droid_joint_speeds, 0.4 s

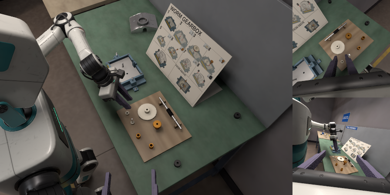R joints -31 34 64 134 -45 81 -55, 280 -266 234, 47 87 -12, 88 -45 14, 128. L joints 91 35 -81 127 -104 85 58, 411 45 109, 35 -23 -91, -56 -83 0, 32. Torso joints 339. Base. Camera 250 -445 936, 25 48 -84, 88 -48 -2

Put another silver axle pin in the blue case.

[0.00, 0.00, 0.00, 0.00, 0.00, 0.00, 0.00, 0.00, -0.17, -0.24, -0.16, -0.04, -0.28, -0.13, 0.01, 0.75, 0.000, 0.000, 0.000, 0.000]
